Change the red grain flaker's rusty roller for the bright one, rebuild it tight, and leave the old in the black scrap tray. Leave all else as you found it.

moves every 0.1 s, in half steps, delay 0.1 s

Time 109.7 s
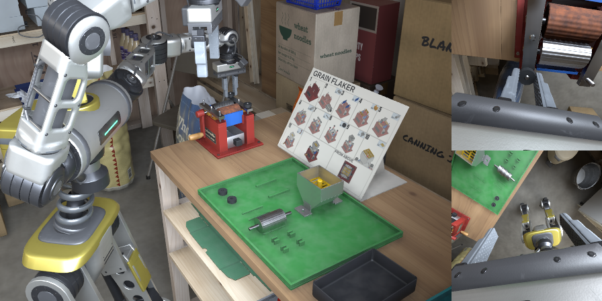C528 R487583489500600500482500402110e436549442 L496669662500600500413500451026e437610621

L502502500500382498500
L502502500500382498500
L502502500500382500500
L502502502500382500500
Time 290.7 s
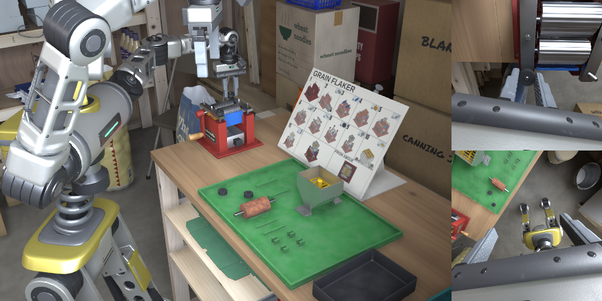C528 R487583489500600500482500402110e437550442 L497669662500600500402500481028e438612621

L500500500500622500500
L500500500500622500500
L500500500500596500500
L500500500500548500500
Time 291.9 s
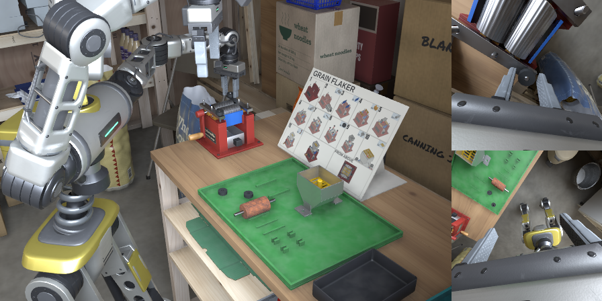C528 R487583489500600500482500402110e436550442 L496669662500600500416500553038e438612621

L500500500500382500500
L500502500500382500500
L500500500500382500500
L500500500500382500500
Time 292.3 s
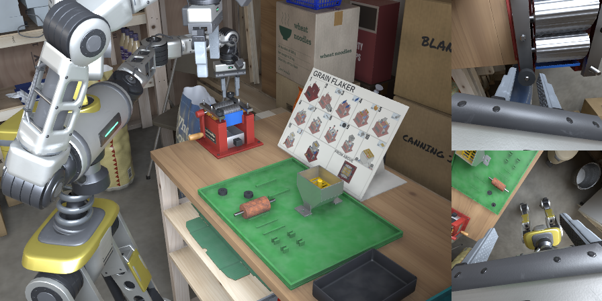C528 R487583489500600500482500402110e437550442 L497669662500600500404500470038e438612621

L500500500500380500500
L500500500502380500500
L500500500502382500500
L500500500500382500500
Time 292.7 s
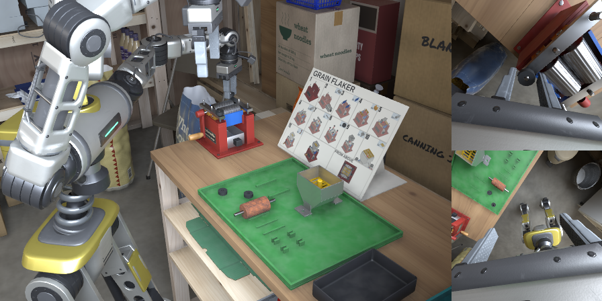C528 R487583489500600500482500402110e437550442 L496669662500600500462500408038e437612621

L500498500500380500500
L500500500500380500500
L500500500500390500500
L500500500500430498500
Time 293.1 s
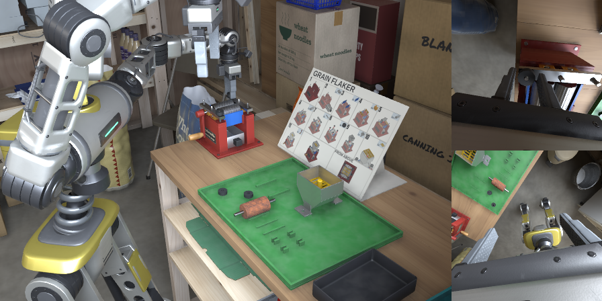C528 R487583489500600500482500402110e437550442 L496669662500600500546500411038e438612621

L500500500500474500500
hold
hold
L500500500500500500462
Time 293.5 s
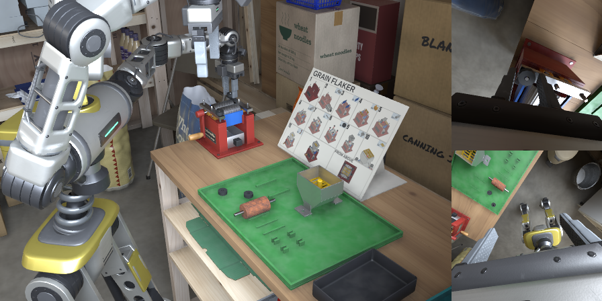C528 R487583489500600500482500402110e437550442 L496669662500600500564500423038e438612621

hold
hold
hold
L500500500500508500500
L500500500500546500500
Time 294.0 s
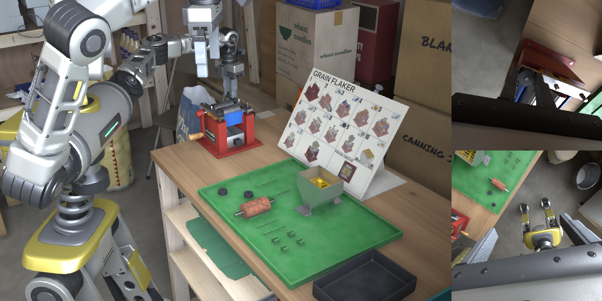C528 R487583489500600500482500402110e437550442 L496669662500600500564500423028e438612621

L500500500500588500500
L500500500500608500500
L500500500500612500500
L500500498500612500500e496506503
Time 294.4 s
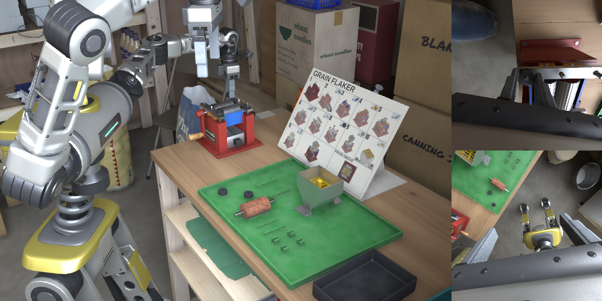C528 R487583489500600500482500402110e437550442 L496669662500600500516500401028e438611621

L500500498500612500500
L500500498500612500500
L500500498500612500500
L500502498500612500500
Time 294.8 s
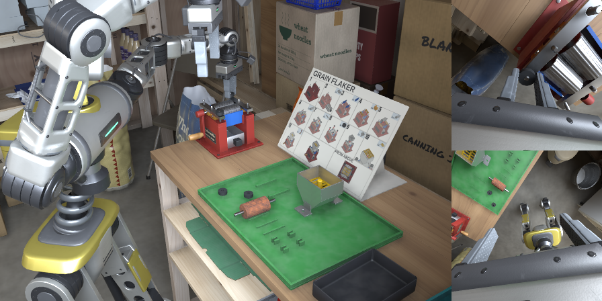C528 R487583489500600500482500402110e437550442 L496669662500600500438500421028e437612621

L500502498500612500500
L500502498500612500500
L500502498500614500500
L500502498500614500500
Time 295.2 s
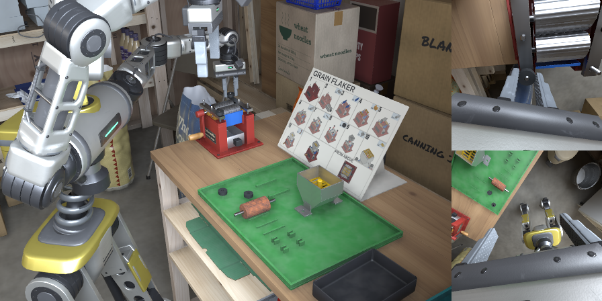C528 R487583489500600500482500402110e437550442 L497669662500600500400500491028e437612621

L500500500500606500500
L500500502500568500500
hold
L500500500500508500500
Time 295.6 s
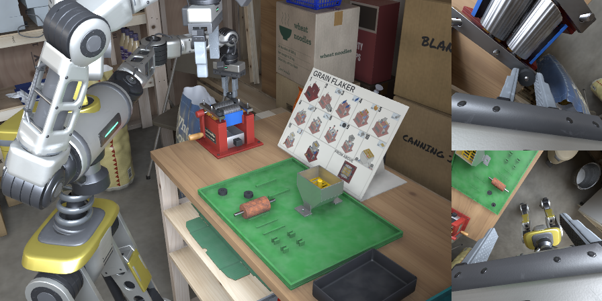C528 R487583489500600500482500402110e436550442 L496669662500600500417500556028e437612621

hold
hold
L500500500500504500514
hold
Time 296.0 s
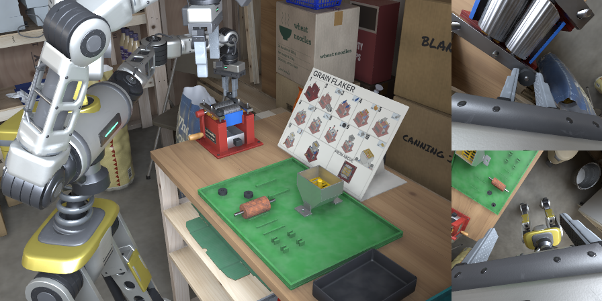C528 R487583489500600500482500402110e437550442 L496669662500600500418500558028e437612621

hold
hold
L500498500500498500500
L500486500500494500500
L500472498500488500500
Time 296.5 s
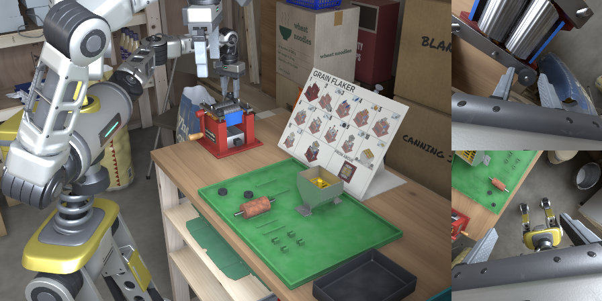C528 R487583489500600500482500402110e437550442 L496669662500600500419500559042e437612621

L498456488500476500500
L498446474500464500500
L496456442500456500500e462476502
L494476406500450500500e445468501
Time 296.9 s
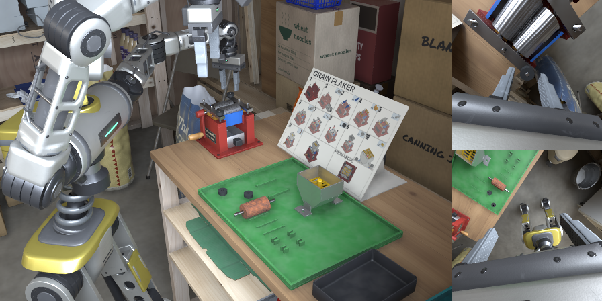C528 R487583489500600500482500402110e437550442 L496661659500600500410500544042e435610621

L491492382500446500500
L489500372498444500500
L488502368498444500500
L490504368498444500500
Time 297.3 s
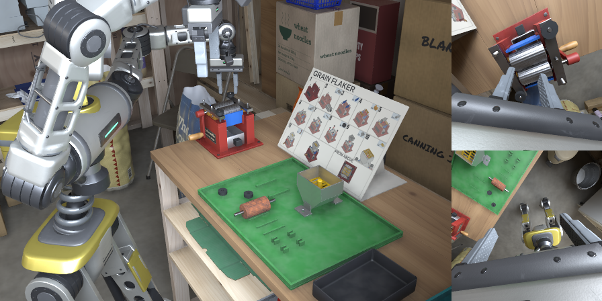C528 R487583489500600500482500402110e437550442 L494658637500600501400500507042e424603621

L490508368498442500500
L490514368498442500500e500504502
L491526370498442500500
L491538374498442498500
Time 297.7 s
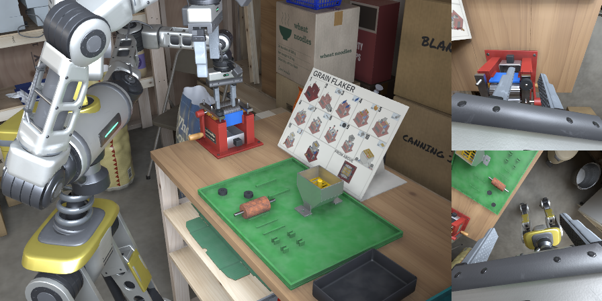C528 R487583489500600500482500402110e437550442 L492659609500600501406500466042e421600620

L490550378498442500500
L490554380498442500500
L492560382498442500500
L493562386498444498500
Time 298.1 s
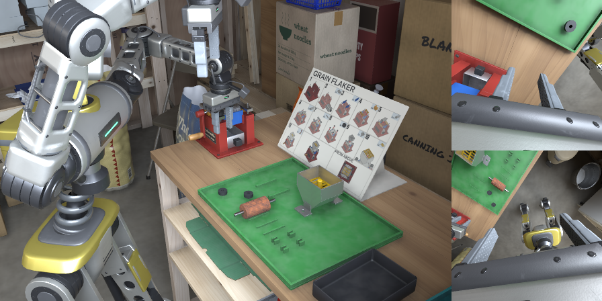C528 R487583489500600500482500402110e436550442 L490669583500600501429500430042e430605621

L492564390498444498500
L491564398498444500500
L493562422500452500500
L495560448500460500500
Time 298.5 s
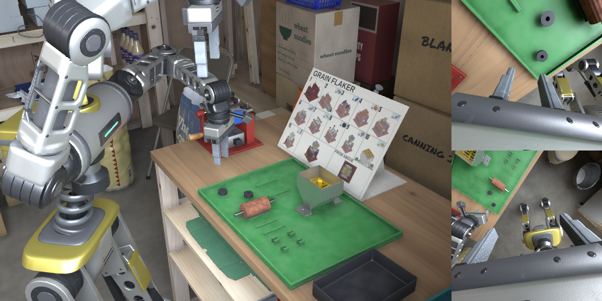C528 R487583489500600500482500402110e436550442 L488682559500600500462500407042e447622618

L498546474500472500500
L498532490500482500500
L500516498
hold
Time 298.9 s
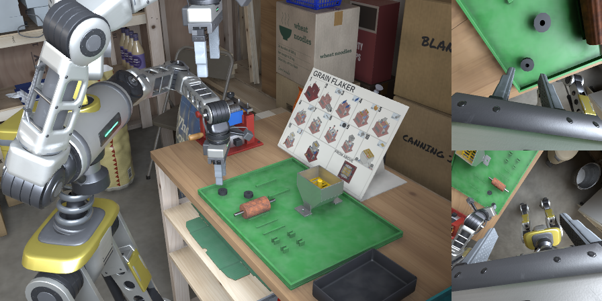C528 R487583489500600500482500402110e436550442 L487692552500600501484500401042e453631615

hold
L502510502
L502522500
L502538500
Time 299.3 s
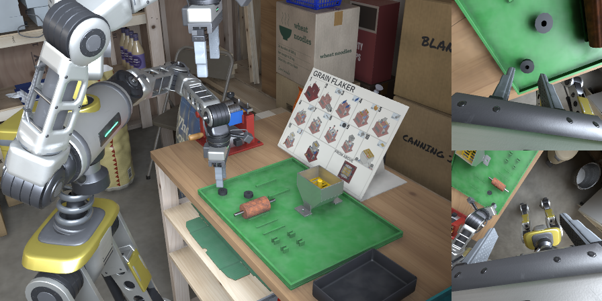C528 R487583489500600500482500402110e436550442 L487695552500600501484500401042e453632615

L500548500
L500540500
L500526500
hold
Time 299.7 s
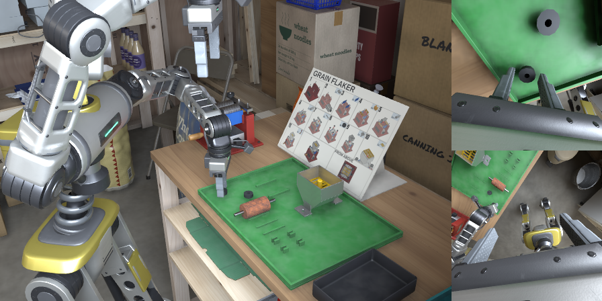C528 R487583489500600500482500402110e436550442 L487703552500600501484500401042e453635614

L500504500
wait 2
L500500500500500500460
L500500500500500500460
L500500500500500500460
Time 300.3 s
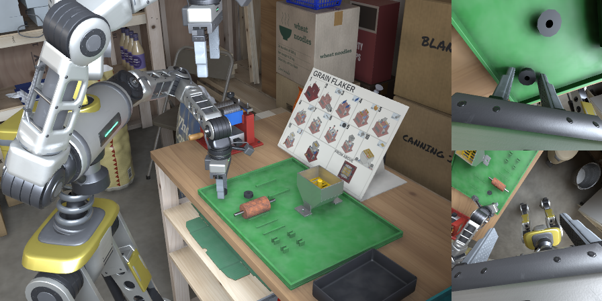C528 R487583489500600500482500402110e436550442 L487704552500600500484500401042e453635614

L500500500500500500490
L500496500500498500490
L500486500500490498490
L500470500500478498500
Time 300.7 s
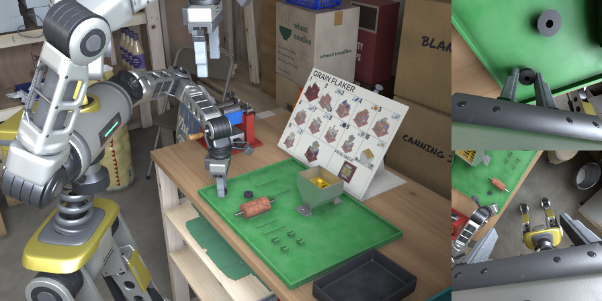C528 R487583489500600500482500402110e436550442 L487703552500600500486500401028e453635614

L499444504498456500500
L499422516498434500500
L493414546500416500500
L486416575500404502500
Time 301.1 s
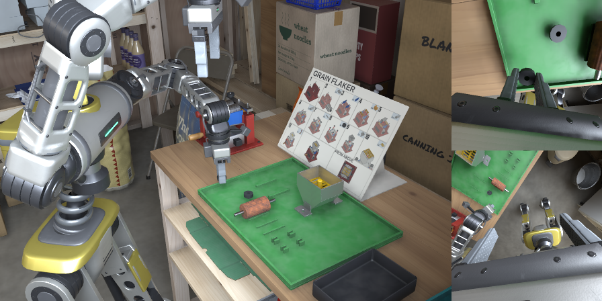C528 R487583489500600500482500402110e437550442 L487690555501600499523499403028e451630616

L483420594500400502500
L483426602500402502500e396390511
L483432606500402500500
L482434608500402500500
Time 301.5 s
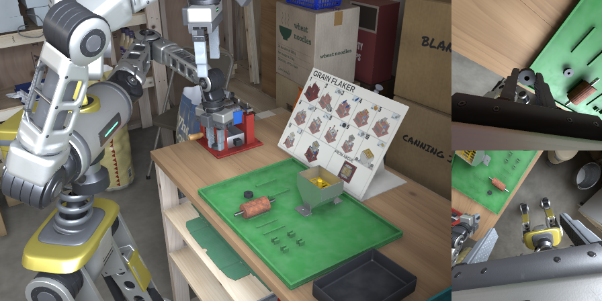C528 R487583489500600500482500402110e437550442 L484674575500600500582500443028e433606621

L481444615500400502500
L481456619500400500500
L480468623500400500500e441466477
L480478625500400500500e459478483
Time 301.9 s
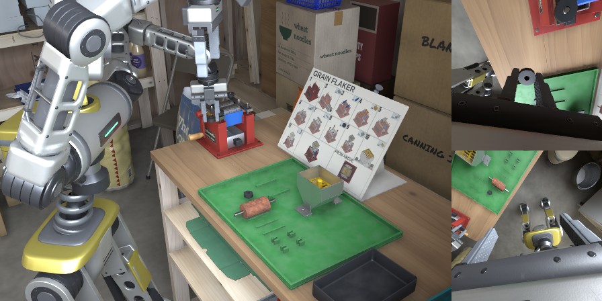C528 R487583489500600500482500402110e437550442 L480663599501600500599499515028e413591616

L479488627500400502500e478484487
L479496627500402502500
L480500623502406502500
L481500617502412502500
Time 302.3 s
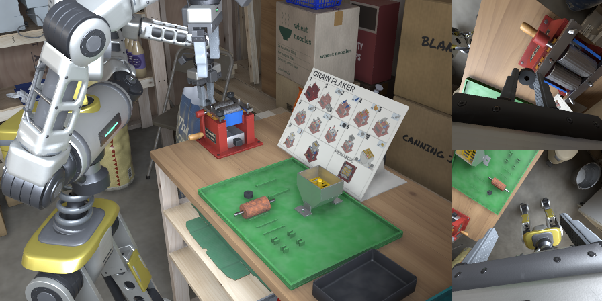C528 R487583489500600500482500402110e437550442 L476660627500600499563501578028e407587614

L482504600502422500500
L487506579502436500500e515508508
L492510550500454500500
L498514525500470500500
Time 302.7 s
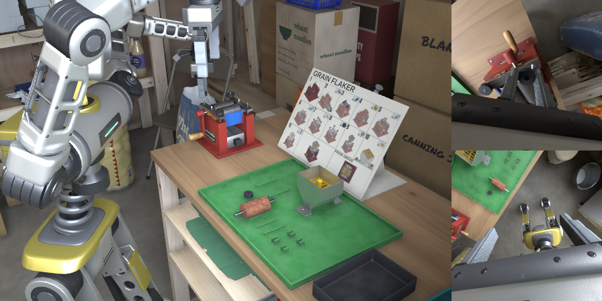C528 R487583489500600500482500402110e436550442 L472661646500600500514500599028e410587614

L499510508502484500500
L500504502
hold
hold
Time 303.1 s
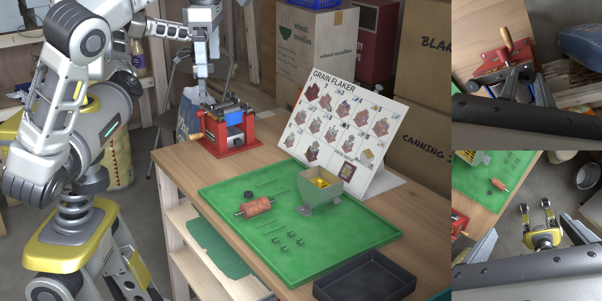C528 R487583489500600500482500402110e436550442 L472663648501600500503500600028e411588615

L500504500
L500508500
L500518500
L500526500
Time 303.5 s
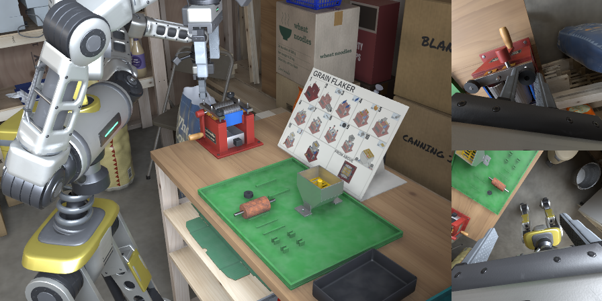C528 R487583489500600500482500402110e437550442 L472664648501600500504500600028e411588615

L502524498
L500520500500508502500
L500510500500548502500
L498504500500592500500e493518505
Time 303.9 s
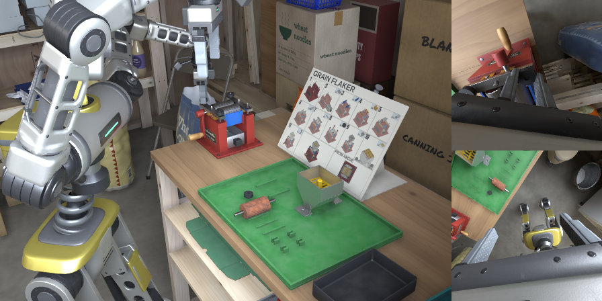C528 R487583489500600500482500402110e437550442 L472668648500600500510500600028e412589616

L498504500500614500500
L500504500500618500500
L500504502500618500500e493520505
L500504502500618500500
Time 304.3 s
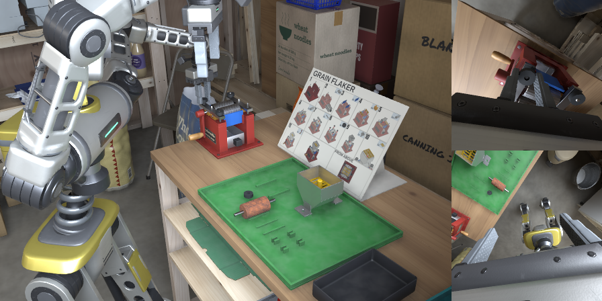C528 R487583489500600500482500402110e437550442 L472668648500600500579500561028e411592617

L500504502500618500500
L500504502500618500500e495518505
L502504502500618500500
L502504502500618500500
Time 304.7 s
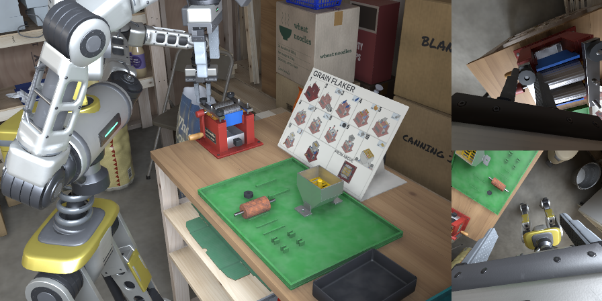C528 R487583489500600500482500402110e437550442 L472668648500600500598500480028e410596617

L502504502500618500500
L502504502500618500500e494518503
L504504501500618498500
L504504501500618498500
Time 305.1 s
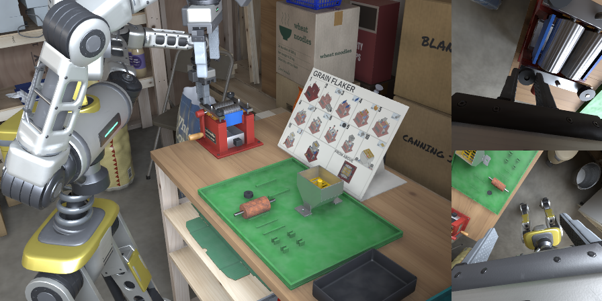C528 R487583489500600500482500402110e437550442 L472668648500600500549500413028e409599618

L504504501500618500500
L504504499500618500500e501514504
L504504499500618498500
L504504499500618498500
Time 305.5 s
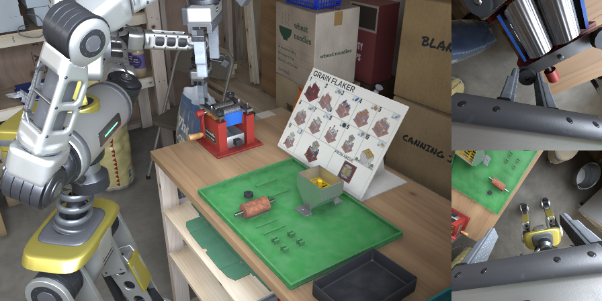C528 R487583489500600500482500402110e437550442 L472668648499600500467500406028e408601618

L504504499500618498500e498512502
L504504497498620500500
L504504497498620500500
L504504497498618498500e498514502
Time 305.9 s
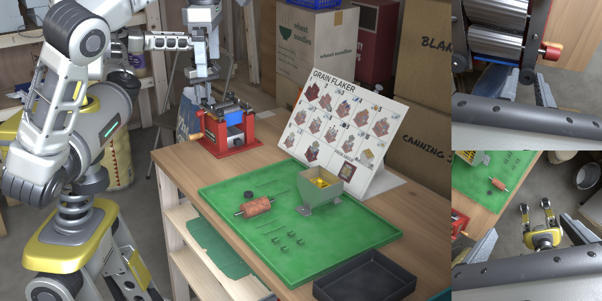C528 R487583489500600500482500402110e437550442 L472668649500600500407500464028e408603619

L502504498498618500500
L502504498498618500500
L502504498498618500500
L502504498498610500500e496514501
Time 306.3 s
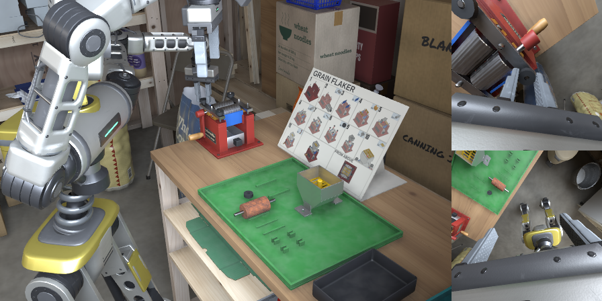C528 R487583489500600500482500402110e437550442 L472668649500600500412500547028e407604619

L500504498498572500500
hold
L500504498500506500500
hold
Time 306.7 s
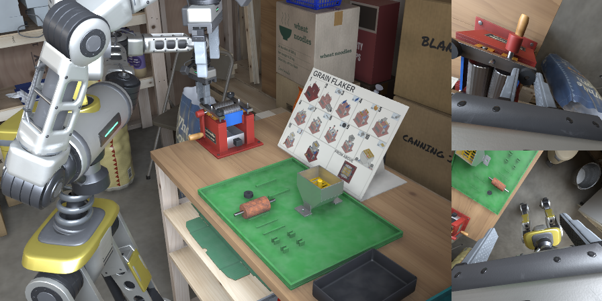C528 R487583489500600500482500402110e437550442 L472668649500600500438500579028e407606619

hold
L500504498498500500510
L500504498498500500509
L500500500500492500500
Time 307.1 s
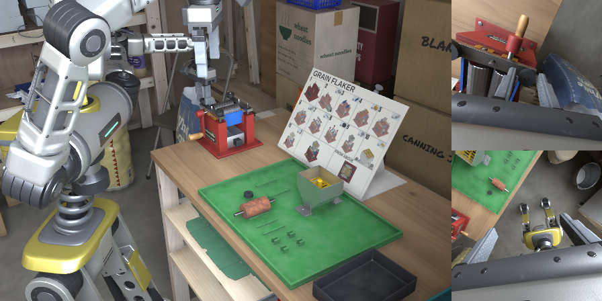C528 R487583489500600500482500402110e437550442 L472669648500600500439500579038e407606619

L500498500500452500500
L500498500500406500500
L500500500500384500500
L500500500500380500500e502494500
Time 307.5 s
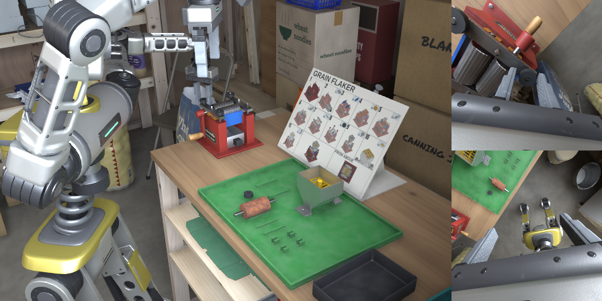C528 R487583489500600500482500402110e436550442 L472669648500600500410500544037e407605619

L500500500500380500500
L500500500500380500500
L500498500500380500500e502494500
L500498500500380500500
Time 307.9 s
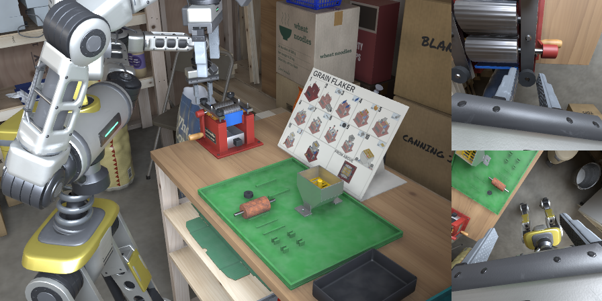C528 R487583489500600500482500402110e436550442 L472669648500600500409500458037e407603619

L500500500500380500500
L498500500500380500500e500492498
L500500500500380500500
L500500500500380500500
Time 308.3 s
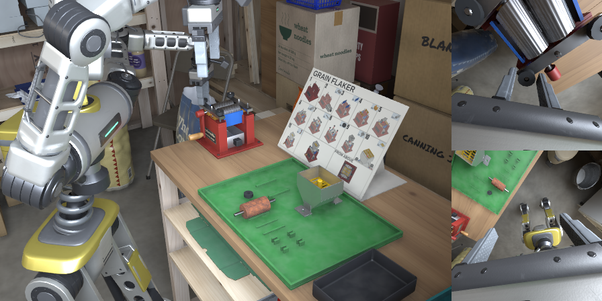C528 R487583489500600500482500402110e436550442 L472669648500600500475500403037e408601618

L500500500500380500500e504490499
L500500500500380500500
L500500500500380500500
L500500500500380500500e504488497
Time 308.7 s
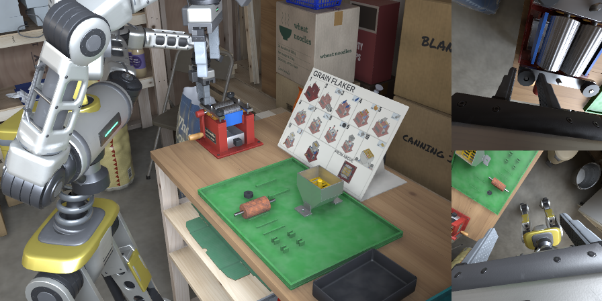C528 R487583489500600500482500402110e437550442 L472669648500600500559500419037e408599618

L502498500500380500500
L500498500500382500500
L500500500500380500500e504488497
L500500500500380500500
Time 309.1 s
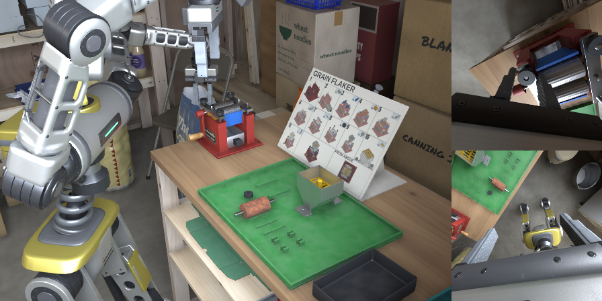C528 R487583489500600500482500402110e437550442 L472668648500600500600500494037e410596617

L500500500500380500500
L500500500500380500500e506486497
L500500500500380500500
L500500500498380500500
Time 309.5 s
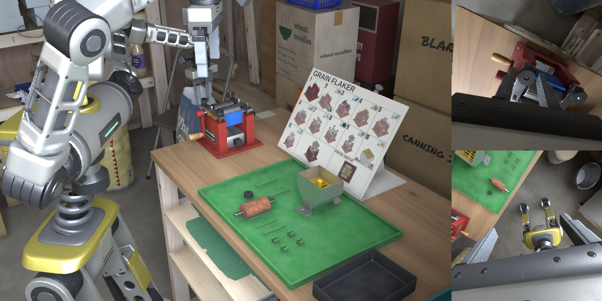C528 R487583489500600500482500402110e436550442 L472668648500600500568500573037e411593617

L500498500498380500500e507484495
L500498500500388500500
L500500500500430500500
L500500500500474500500
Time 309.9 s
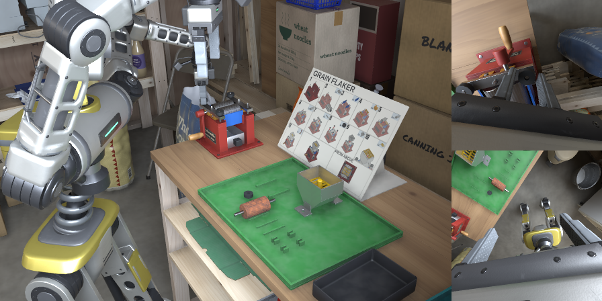C528 R487583489500600500482500402110e436550442 L472668648500600500492500600037e413589616

hold
hold
L500500498500500500463
hold
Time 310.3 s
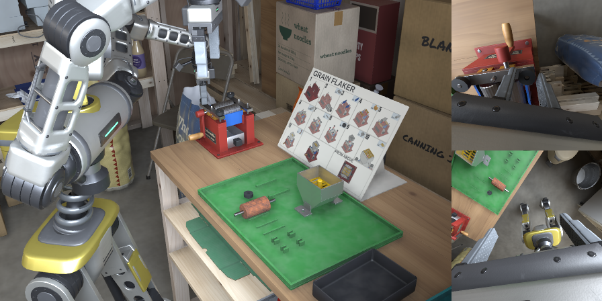C528 R487583489500600500482500402110e436550442 L472668648500600500487500599037e413589616

L500500500
hold
L500500498500510500500
L500500498500550500500
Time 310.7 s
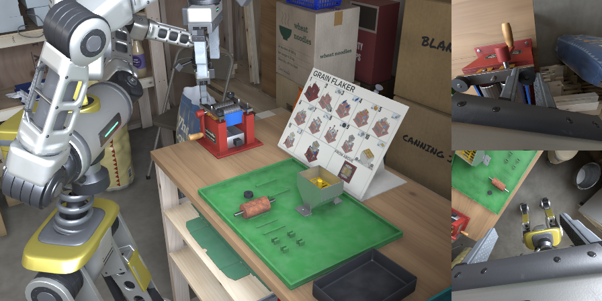C528 R487583489500600500482500402110e437550442 L472668648500600500488500599027e413589615

L500500498500594500500e489520506
L500500498500616500500
L500500500500620500500
L500500500500620500500
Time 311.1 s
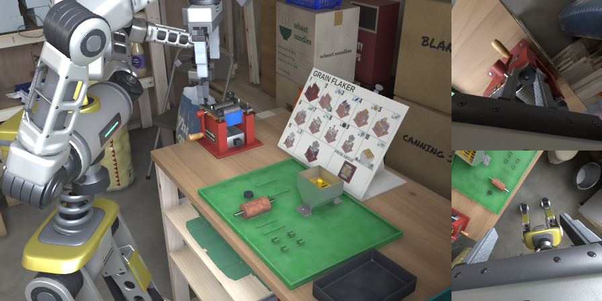C528 R487583489500600500482500402110e437550442 L472668648500600500553500585027e411592616

L500500500500620500500e493520505
L500500500500620500500
L500500500500620500500
L500500500500620500500
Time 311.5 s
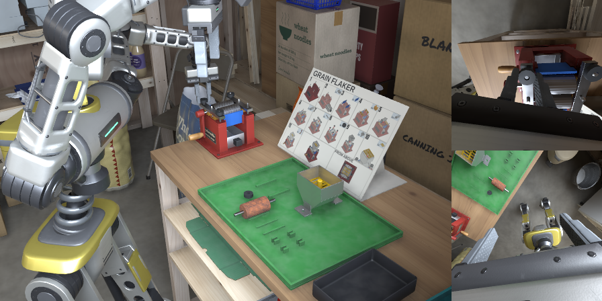C528 R487583489500600500482500402110e437550442 L472668648500600500599500513027e410595617

L500500500500620500500e492518503
L502500500500620500500
L502500500500620500500
L502500500500620500500
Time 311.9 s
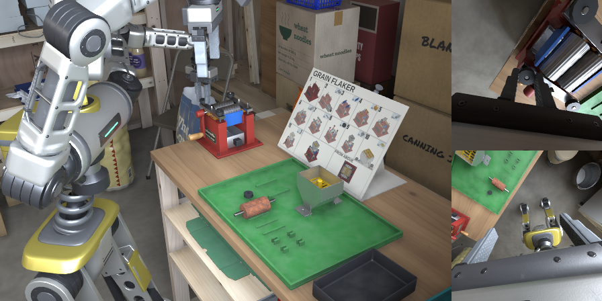C528 R487583489500600500482500402110e437550442 L472668648500600500573500432027e409598618

L502500500500620500500e496514503
L502500500500620500500
L502500500500620498500
L502500500500620498500e496514503
